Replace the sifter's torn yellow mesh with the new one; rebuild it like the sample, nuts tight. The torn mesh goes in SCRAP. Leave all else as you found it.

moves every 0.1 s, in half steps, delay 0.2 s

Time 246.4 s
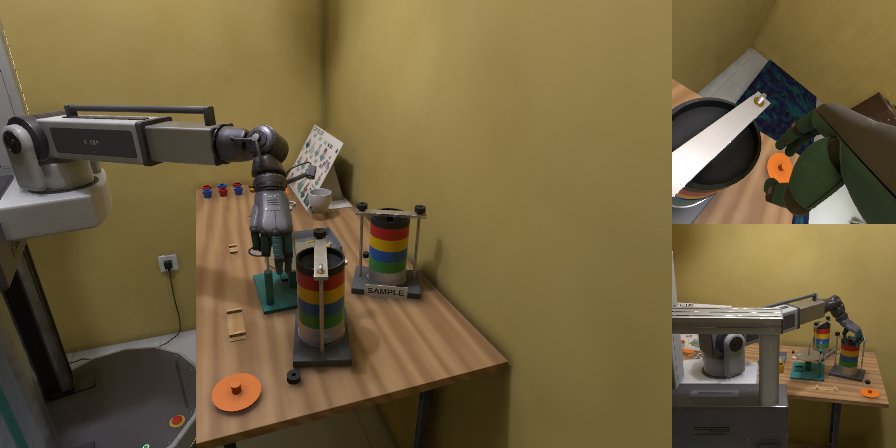C523 R469590420499600500521500402037t515522622i523574623m507574623r492531578l482532570e438540456

R502558467499464499500
R505556470500464500500
R508556470500462500500
R509556468501462499500
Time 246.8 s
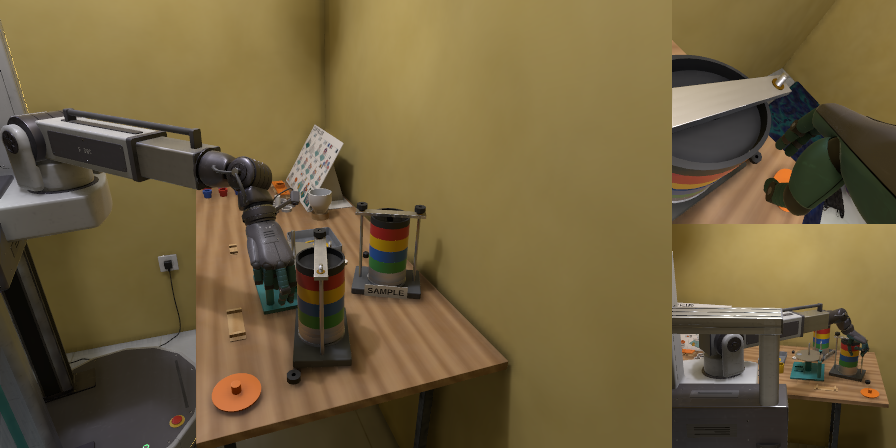C523 R469603412499600500547500412037t515522622i523574623m507574623r492531578l482532570e431550447

R511556470501462499500
R512554471500464500500
R512552471500464500500
R512554471500462500500
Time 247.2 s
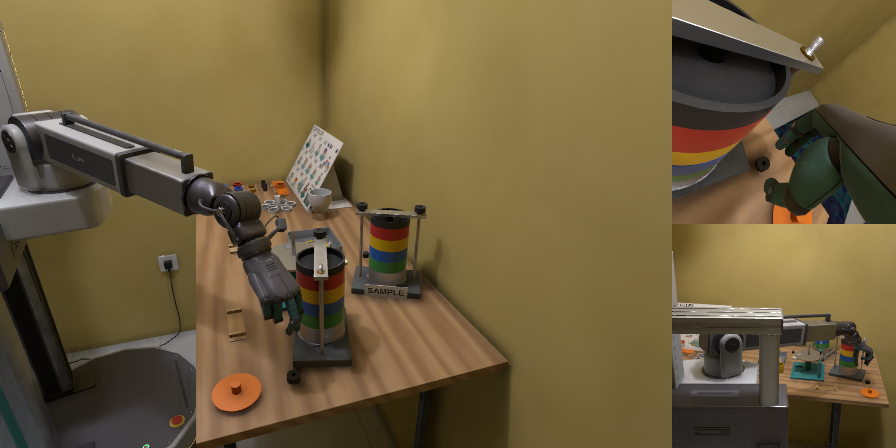C523 R471615405500600500571500429037t515522622i523574623m507574623r492531578l482532570e428561436

R512552471500462500500
R513548474500466500500
R510536480500472497500
R505526486500480500500
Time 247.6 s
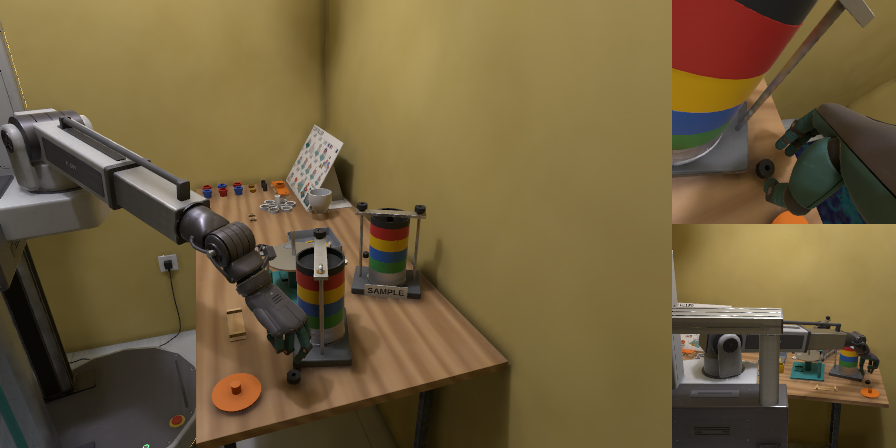C523 R473626398499600500587501451037t515522622i523574623m507574623r492531578l482532570e427570424

R504512493500490500500
R503504500
hold
hold
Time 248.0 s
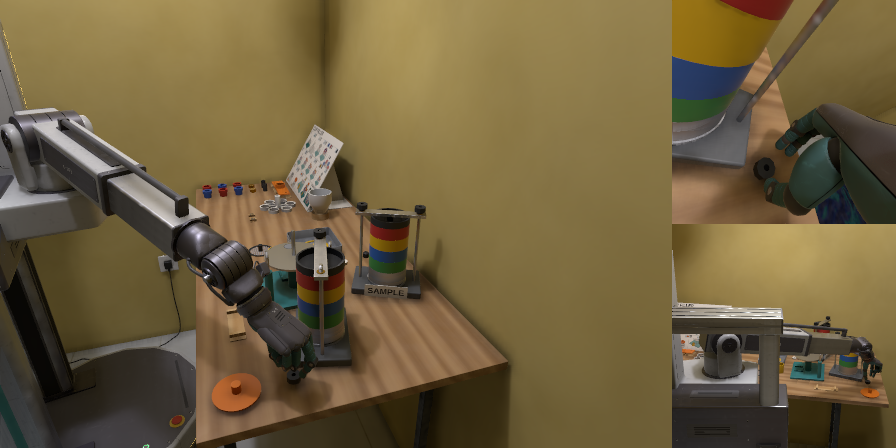C523 R474631395500600500593500462037t515522622i523574623m507574623r492531578l482532570e428576417

R499512507t500501500i500497500m500498500
R499528510t500505500i500494500m500495500
R501532508t500508500m500491500
R502528504t500509500i500494500m500495500
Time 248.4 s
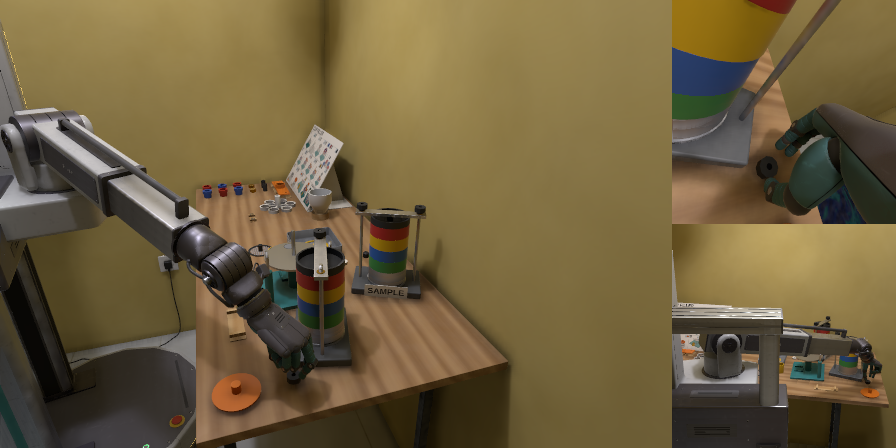C523 R474633396500600500593500462035t515522622i523572623m507573623r492531578l482532570e428577418

R500516503t500503500i500494500m500495500
Rt500498500i500496500m500499500
Rt501505498i500496499m499496499r500500499l501500500
Rt502514496i499494499m499494498r500499496l501499497
